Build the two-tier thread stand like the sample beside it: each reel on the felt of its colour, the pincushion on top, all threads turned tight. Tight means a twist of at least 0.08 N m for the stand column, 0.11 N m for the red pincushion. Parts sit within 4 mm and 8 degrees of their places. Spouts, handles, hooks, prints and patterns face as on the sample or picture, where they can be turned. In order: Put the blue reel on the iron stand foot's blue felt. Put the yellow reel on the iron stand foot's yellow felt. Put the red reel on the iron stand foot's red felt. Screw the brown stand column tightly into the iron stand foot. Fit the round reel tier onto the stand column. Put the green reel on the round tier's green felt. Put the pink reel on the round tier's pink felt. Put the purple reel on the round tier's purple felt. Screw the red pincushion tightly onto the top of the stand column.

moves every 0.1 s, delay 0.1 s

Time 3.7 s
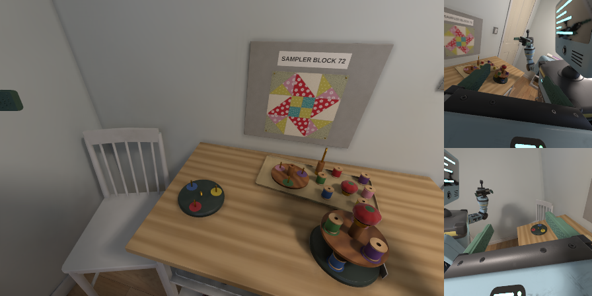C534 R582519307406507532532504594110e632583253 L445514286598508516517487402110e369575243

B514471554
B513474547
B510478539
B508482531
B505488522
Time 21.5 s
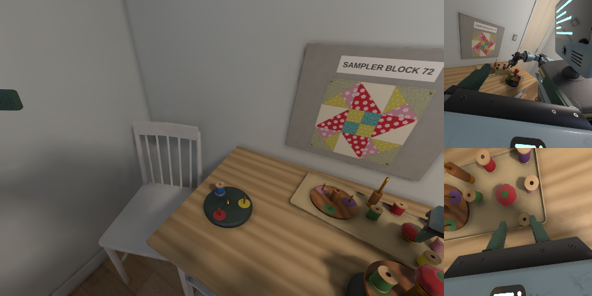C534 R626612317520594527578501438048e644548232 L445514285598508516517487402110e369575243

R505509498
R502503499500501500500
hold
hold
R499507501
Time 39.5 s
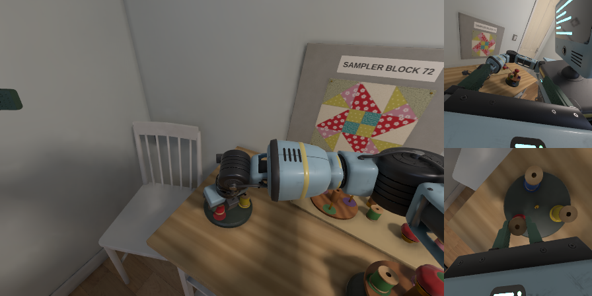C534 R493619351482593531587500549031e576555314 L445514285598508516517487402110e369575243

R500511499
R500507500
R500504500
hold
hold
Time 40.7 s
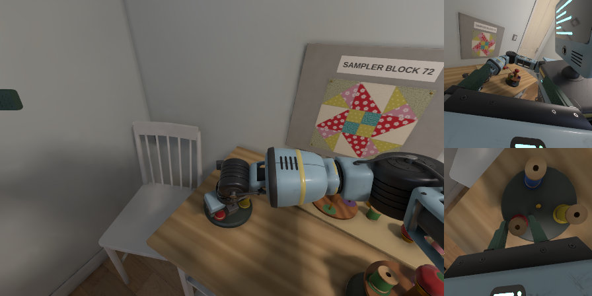C534 R493624351482593532587500549043e576558314 L445514285598508516517487402110e369575243

R502481500
R508470501499500499500
R517465501498500498500
R530465502497500498500
R541471503496500499500e533481491
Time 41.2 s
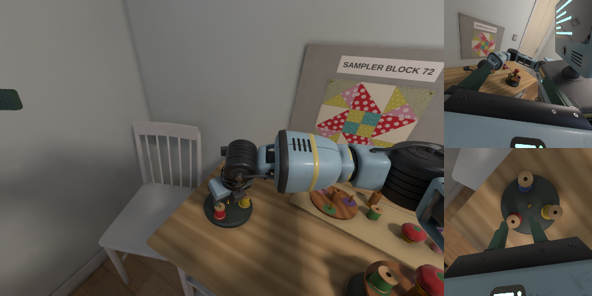C534 R498610351484594530587499549043e580552313 L445514285598507516517487402110e370575243

R549477505496500499500
R552482504496500498500
R553486504496500497500
R553489505496500497500
R553492505496500498500
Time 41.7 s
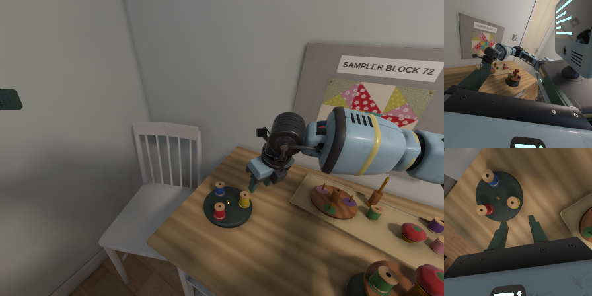C534 R525599354487596524587500549043e599545306 L445514285598507516517487402110e369575243

R554493505496500498500
R555494505496500497500e528495479
R555494504496500497500e522494482
R554494504496500498500
R554494505496500498500
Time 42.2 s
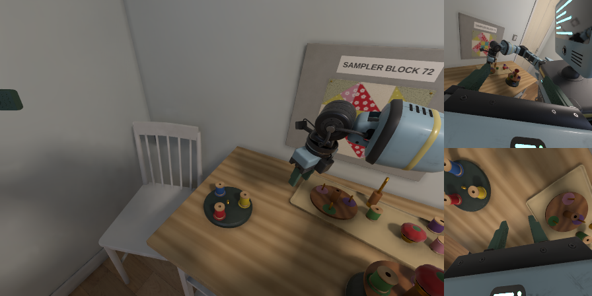C534 R555596357491598516587500550043e615544296 L445514286598507516517487402110e369575243

R554495505495500497500
R554494505496500497500
R554494505496500497500
R554495504496500497500
R555496505496500498500
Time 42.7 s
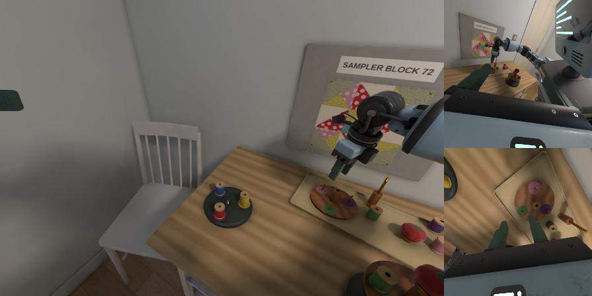C534 R584593360495600508587500550043e623544287 L445514286598508516517487402110e369575243

R555497505497500498500e505496495
R554498505497500497500
R553500505497500497500
R548505504497500498500
R540510504498500498500
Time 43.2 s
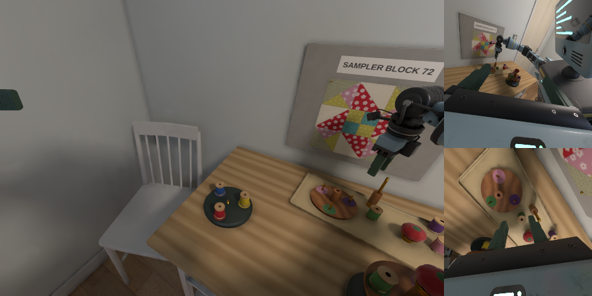C534 R614592362499600502587500550043e625543285 L445514285598508516517487402110e370575243

R526512503
R513512501499500499500
R504507500
hold
R500500500
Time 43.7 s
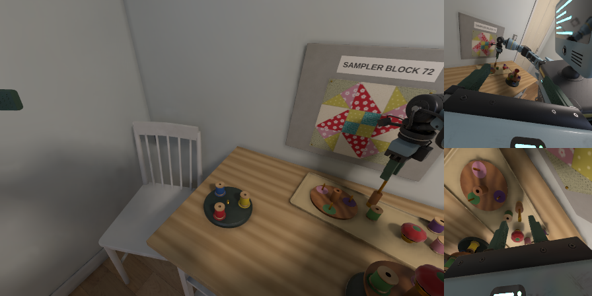C534 R624597363500600500587500550043e624544286 L445514285598508516517487402110e369575243

hold
R500502500
R500508501
R501517501
R501527501
R501534500
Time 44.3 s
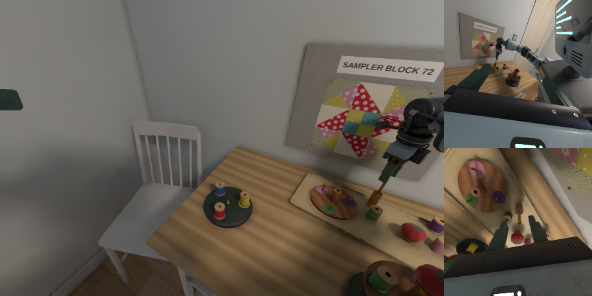C534 R624600363500600500587500550043e624545286 L445514285598508516517487402110e370575243

R501534500
R501531500
R500523500
R500515500
R500507500
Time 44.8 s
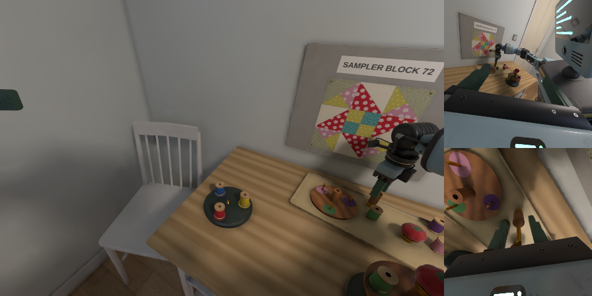C534 R624617363500600499587500550043e623551287 L445514285598508516517487402110e369575243

hold
hold
R500500500
R500500500500500500469
hold
hold
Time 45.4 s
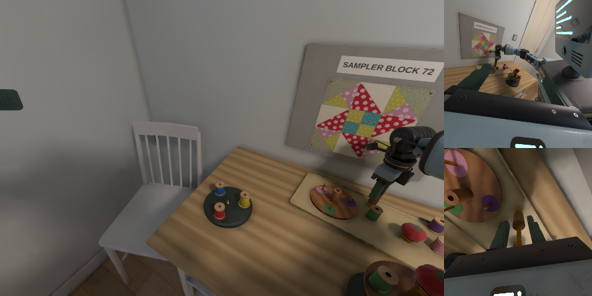C534 R624619363500600500587500550038e623551287 L445514285598508516517487402110e369575243

hold
hold
hold
R500491500
R499480500500498500500
R492469500500490500500e502486499
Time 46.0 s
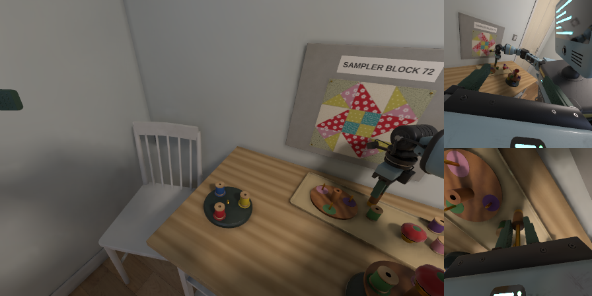C534 R624616363500600500586500550024e623551287 L445514285598508516517487402110e369575242

R483463500500480500500
R469464500500473500500
R456472500500468500500
R448480500499464500500
R446486500499462500500
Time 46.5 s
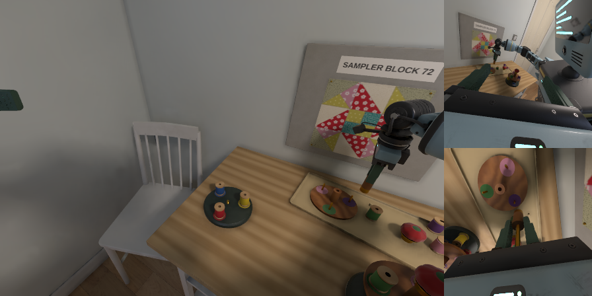C534 R609600363501600500555500583024e624545287 L445514286598508516517487402110e369575243

R446491500500461500500
R447495500500461500500
R447497500499461500500e483496516
R448498500499461500500e481495517
R450498500500461500500
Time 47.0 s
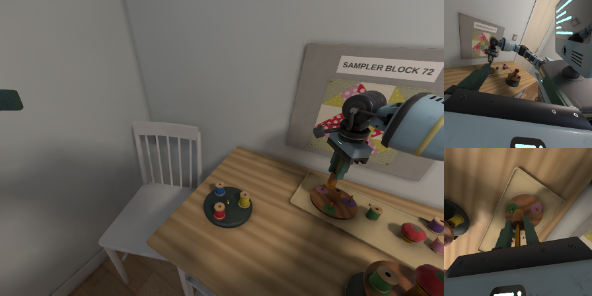C534 R579596363501600500485501599024e617543294 L445514285598508516517487402110e369575243

R450499500500460500500
R450500500500460500500
R450500500500461501500
R449499500499461501500
R449499500499461500500
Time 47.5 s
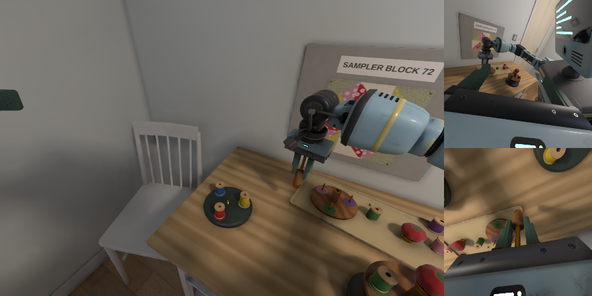C534 R552595363501600500422500562024e604543303 L445514286598508516517487402110e369575243

R448500500500460500500e467497516
R447502500501461500500e465498515
R447503500500461500500e461499514
R445505500500461500500
R446510500500463500500
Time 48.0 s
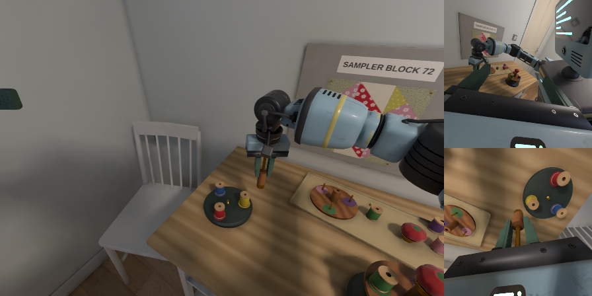C534 R523596362501600500400501493024e585542312 L445514285598508516517487402110e369575243

R448516500500466500500
R458521500500471500500
R471524500501477500500
R485522501501484500500
R494517501500491500500
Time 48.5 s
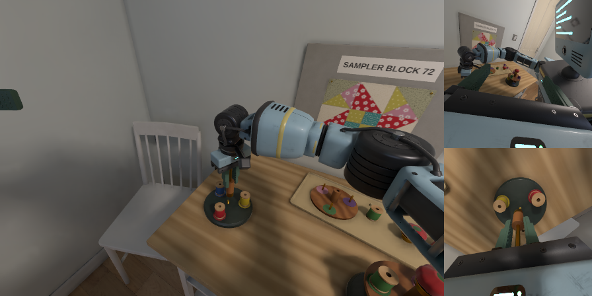C534 R501607362501600501419501442024e564547316 L445514285598508516517487402110e370575243

R498512500500496501500
R500507500
R501503500
hold
hold
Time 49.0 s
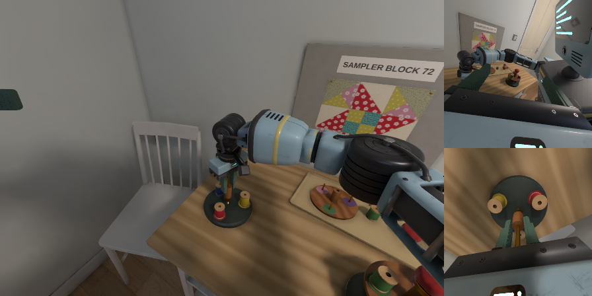C534 R500611362500600501422501437024e562550316 L445514285598508516517487402110e369575243

hold
R500501499
R501502499500499499500
R502504499
R501504499
R500505499
R500505500
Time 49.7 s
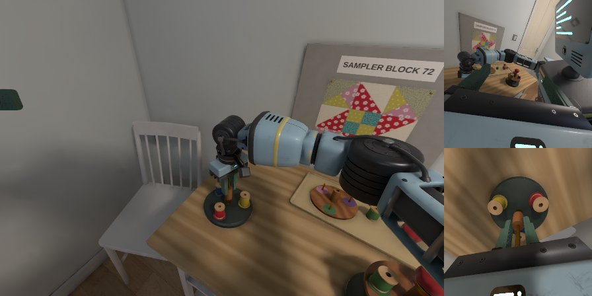C534 R501613362501600501423501437024e562551316 L445514285598508516517487402110e369575243

R500506500
R500505500
R500505500
R500500500
hold
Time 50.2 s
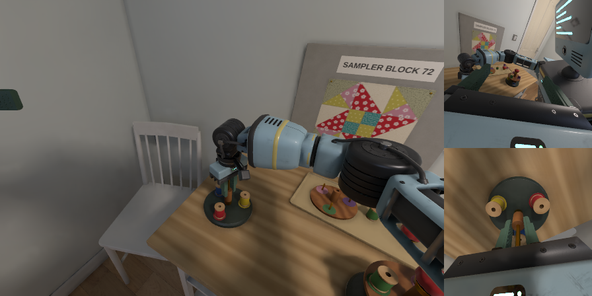C534 R501615362501600501423501437024e562552316 L445514285598508516517487402110e369575243

hold
hold
hold
hold
R500500500500515500500
R500500500500530500500
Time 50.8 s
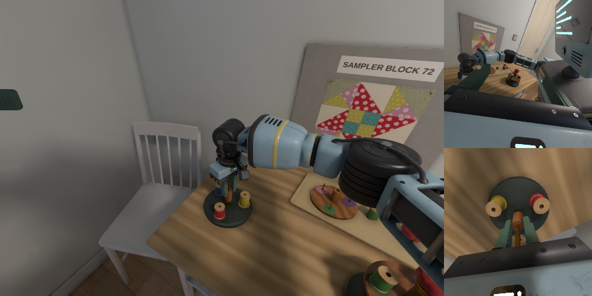C534 R501615362501600501421501439024e562552316 L445514285598508516517487402110e369575243

R500500500500543500500
R500500500500553500500
R500500500500557500500
R500500500500557500500
R500500500500557500500
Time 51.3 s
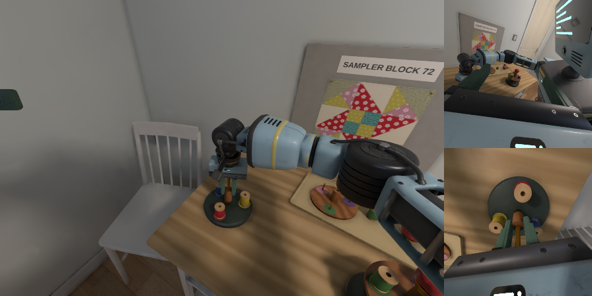C534 R500615362501600500403501524024e561552316 L445514285598508516517487402110e370575243

R500500500500557500500
R500500500500558500500
R500500500500558500500
R501500500500557500500
R501500500500557500500e502498500
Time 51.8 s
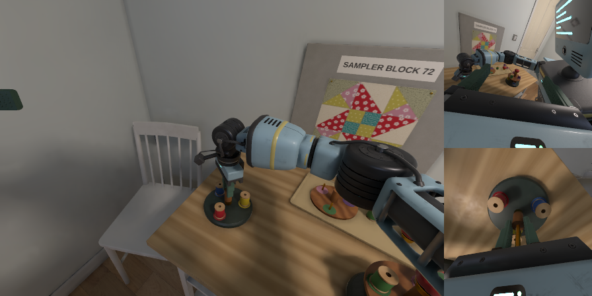C534 R500615362500600499475501597024e561553315 L445514285598508516517487402110e370575243

R501500500500558500500
R501500500500557500500
R501500500500557500500
R501500500500557500500
R501500499500558500500
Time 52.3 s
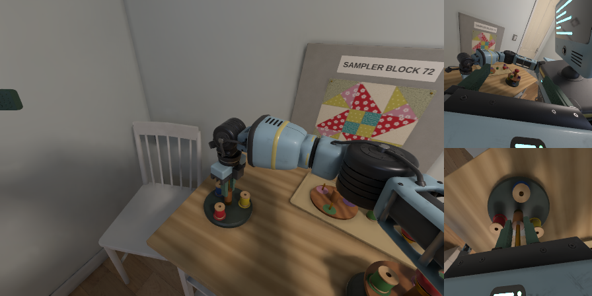C534 R500615362499600499573501568024e562553315 L445514285598508516517487402110e370575243

R501500499500558500500
R501500499500557500500
R501500499500557500500
R501500499500558500500
R501500499500558500500e500498501
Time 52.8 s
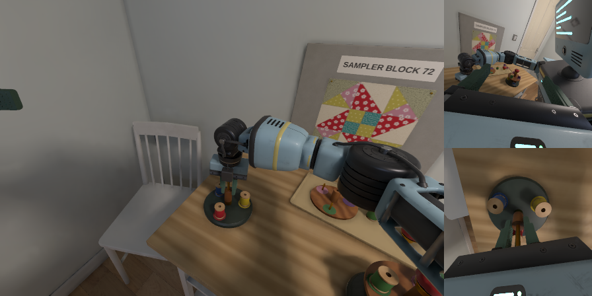C534 R501615362499600500598501479024e563554315 L445514285598508516517487402110e370575243

R500500499500557500500
R500500499500557500500
R500500499500557500500
R500500499500555500500
R500500499500548500500
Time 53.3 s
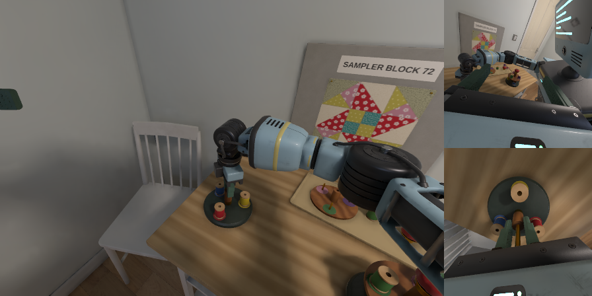C534 R501615362500600501517501402024e563554315 L445514285598508516517487402110e369575243

R500500499500537500500
R500500499500521500500
R500500500500507500500
hold
hold
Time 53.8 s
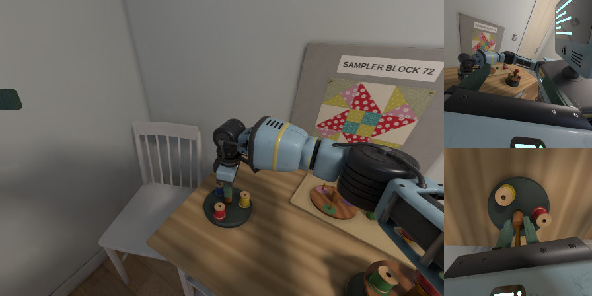C534 R501615362501600501473501404024e562555315 L445514285598508516517487402110e369575243

R500500500500486500511
R500500500500469500500
R500500500500456500500
R500500500500447500500
R500500500500443500500
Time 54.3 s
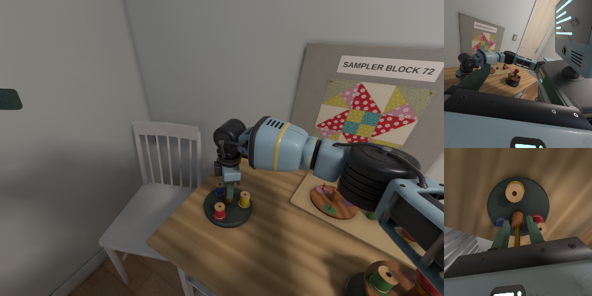C534 R501615362500600501522501403035e563554315 L445514285598508516517487402110e369575243

R500500500500442500500
R499500500500441500500
R500500500500441500500
R500500500500442500500
R500500500500442500500
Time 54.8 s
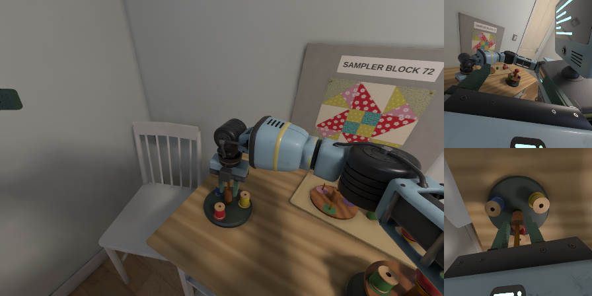C534 R501615362499600500593501464035e563554315 L445514285598508516517487402110e369575243

R499500500500441500500
R500500500500441500500e499496500
R500500499500442500500
R500500500500442500500
R500500500500442500500
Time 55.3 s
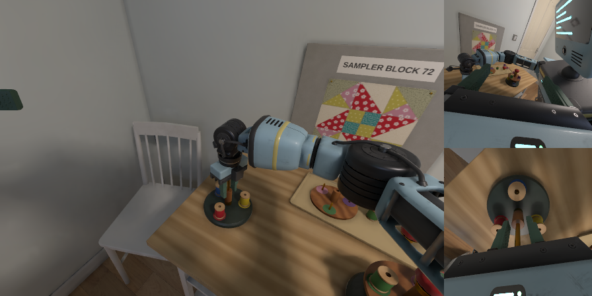C534 R501615362499600499575501566035e562553315 L445514285598508516517487402110e369575243

R501500500500442500500
R501500500500442500500
R501500500499442500500
R500500500499441500500
R500500500500441500500
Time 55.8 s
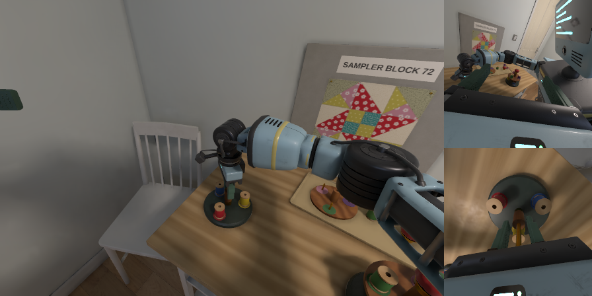C534 R501615362501600498466502594035e562553316 L445514285598508516517487402110e369575243

R500500500500442500500
R500500501500442500500
R500500501500442500500
R500500500500442500500
R500500500500442500500
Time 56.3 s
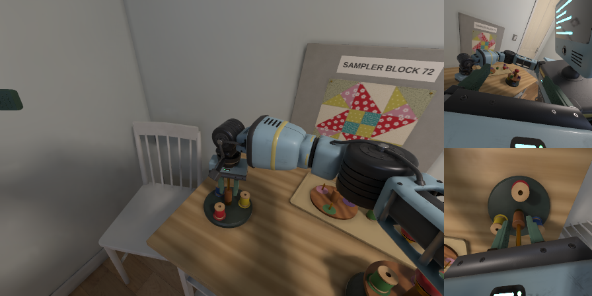C534 R501615362501600500401502513035e561553316 L445514285598508516517487402110e370575243

R500500500500443500500
R500500500500452500500
R500500500499462500500
R500500500499478500500
hold
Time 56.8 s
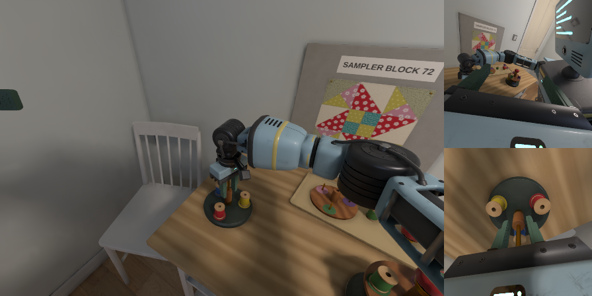C534 R501615362501600500426501432035e562553316 L445514285598508516517487402110e369575243

hold
hold
R500500500500515500478
R500500500500531500500
R500500500500544500500
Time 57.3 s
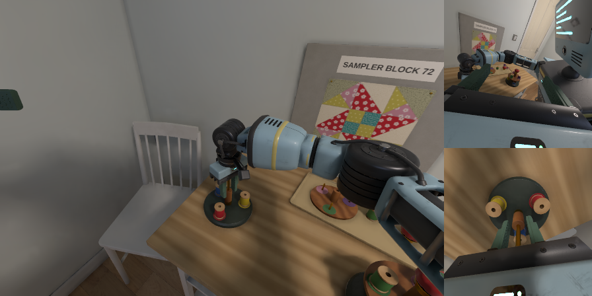C534 R501615362501600500422501437035e562553316 L445514285598508516517487402110e369575243

R501500500500553500500e501497500
R501500500500558500500
R501500500500559499500
R501500500500559499500
R502500500500558499500
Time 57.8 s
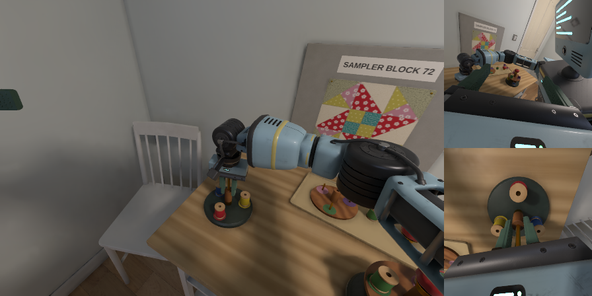C534 R500615362501600499404501528024e561552316 L445514285598508516517487402110e370575243

R502500500500558499500
R502500500500558499500
R502500500500559499500
R502500499499559499500
R502500499499558499500
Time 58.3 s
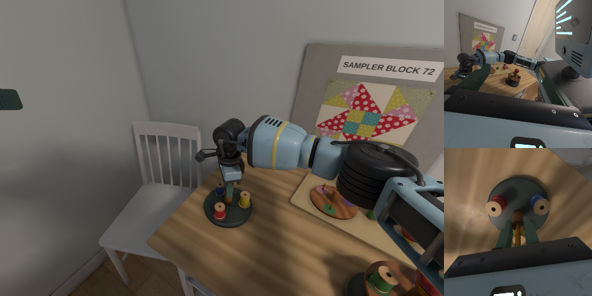C534 R500615362500600499481501598024e562553315 L445514285598508516517487402110e370575243

R502500499499558499500
R502500498499559500500
R502500498499559500500
R502500498499559500500e501498501
R502500498499559500500
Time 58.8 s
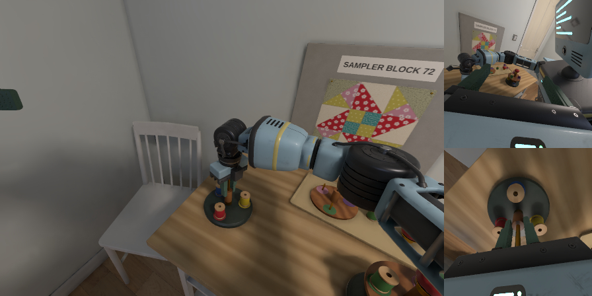C534 R500615362499600500584501553024e562554315 L445514285598508516517487402110e370575242

R501500498499558500500
R501500498499558500500
R501500498499558500500
R501500498499559501500
R500500498499559501500
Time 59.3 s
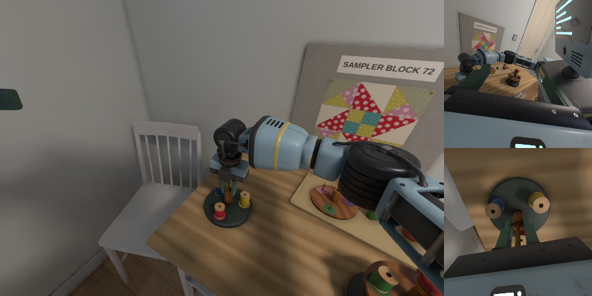C534 R501615362499600501586501450024e563554315 L445514285598508516517487402110e370575243

R500500498499558500500
R500500498500558500500
R500500499500557500500
R500500499500549500500e499498500
R500500499500537500500
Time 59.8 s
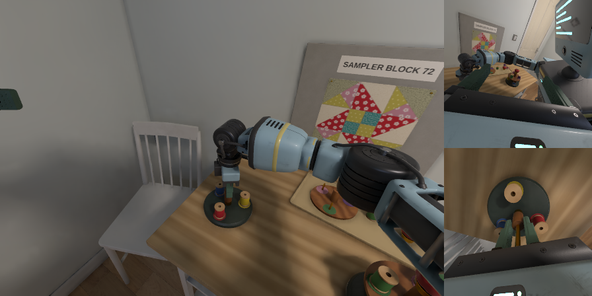C534 R501615362500600501498501400024e563555315 L445514285598508516517487402110e369575243

R500500499500521500500
hold
R500500500500501500500
hold
R500500500500498500511
